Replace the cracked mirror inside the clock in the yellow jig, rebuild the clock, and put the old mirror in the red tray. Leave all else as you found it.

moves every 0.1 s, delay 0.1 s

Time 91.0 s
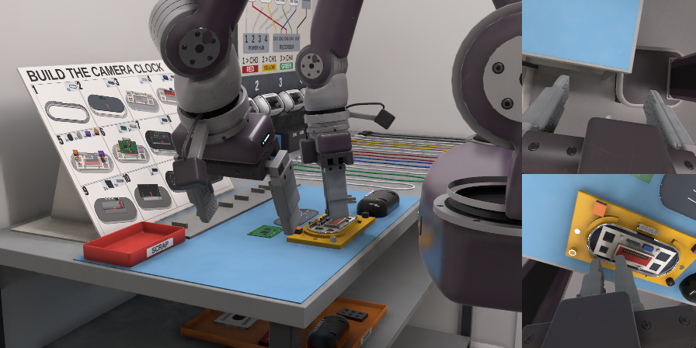C512 R530569498511599495483507598017e547449486 L497552427523587545589500455094e523447386

R495499477500450507500
R496499480500457506500
R497499485500466505500
R498502490500478503500
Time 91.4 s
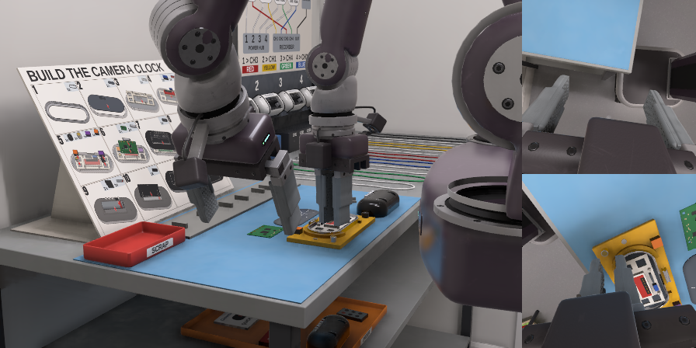C512 R528569488503600499423503564017e548447479 L497552427523587545589500455094e523447386

R499505495500489502500
R500504498
R501501499
R501500500500500500500
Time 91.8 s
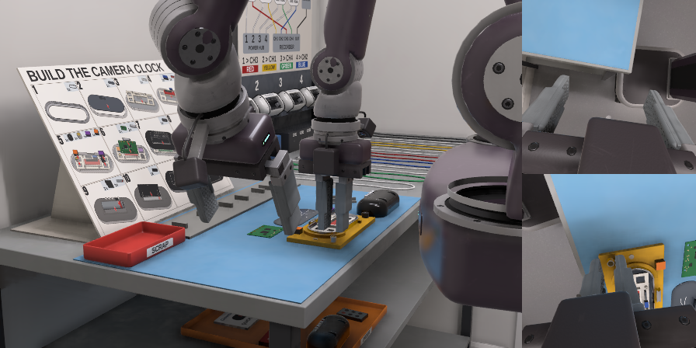C512 R527571486500600500411500546017e548448478 L497552427523587545589500455094e523447386

hold
hold
R500502500500500500496
R500505500
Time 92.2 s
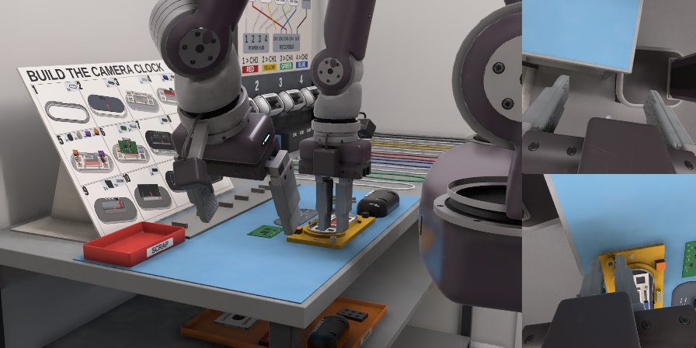C512 R527571486500600500411500546017e547448478 L497552427523587545589500455094e523447386

R500507500
R501506500
R501504500
hold
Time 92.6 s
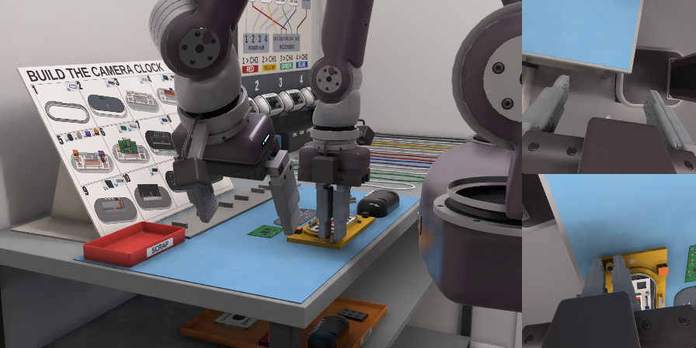C512 R527574486500600500411500545013e545450479 L497552427523587545589500455094e523447386

R501500500
R501500499500500500494
hold
hold
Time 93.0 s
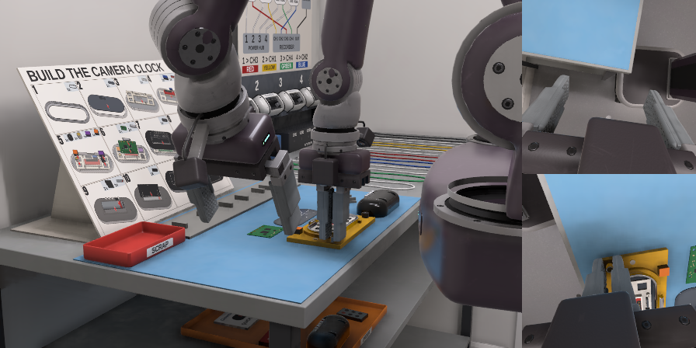C512 R527575486500600500411500546008e545451479 L497552427523587545589500455094e523447386

R501499500
R501498500
R501493500
R501489501
R500489507499500497500
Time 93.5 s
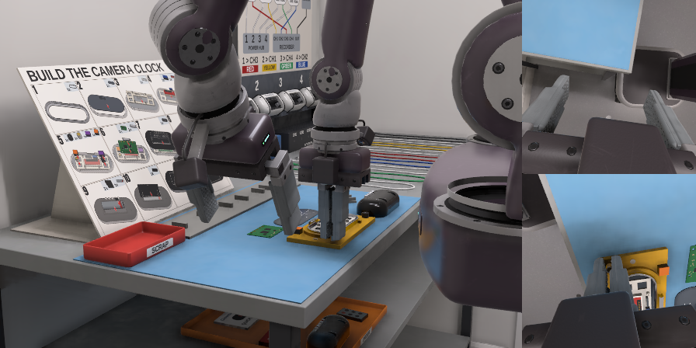C512 R527574486500600500411500545008e546450479 L497552427523587545589500455094e523447386

R500492514497501494500
R500496521496501492500
R500499523496500491500
R501502517497500493500
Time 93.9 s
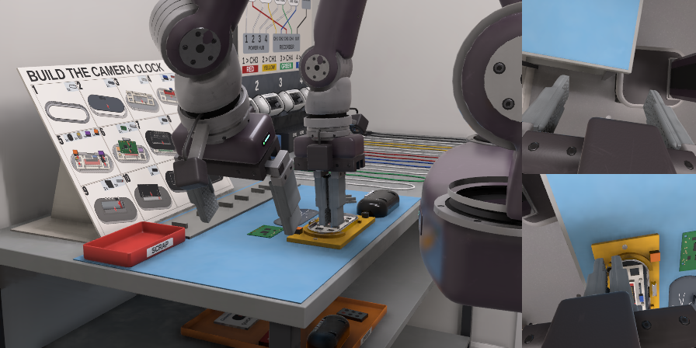C512 R527570491507600496412508546008e546449482 L497552427523587545589500455094e523447386

R501503509498500496500
R501502503
hold
hold
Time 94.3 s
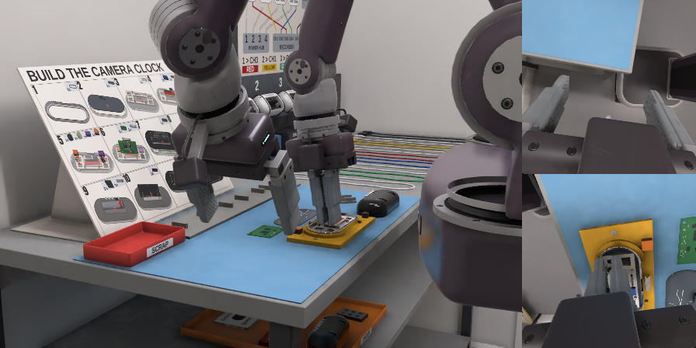C512 R527571497514599492412516545008e544452487 L497552427523587545589500455094e523447386

R501502499
R501505499501500499500
R500504499
R500503499
